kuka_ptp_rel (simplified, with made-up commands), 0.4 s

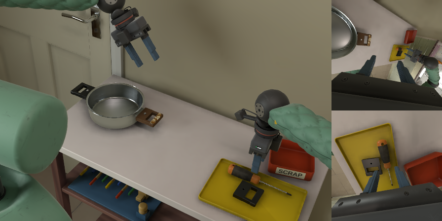R joints 106 54 -109 114 -85 80 -35, 712 -264 85, 0 0 -100, 100 5 0, 44. L joints -59 130 66 107 133 -56 -134, 749 144 271, 3 -60 -80, 4 -80 60, 60. Torso joints 544. Base. Camera -202 -455 972, 68 38 -62, 51 -86 4

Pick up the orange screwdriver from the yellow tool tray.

R: PTP_REL {A1 -2.83, A2 -0.17, A3 -0.63, A4 -0.46, A5 -2.58, A6 -2.32, A7 0.36}
R: GRIP(26.7)
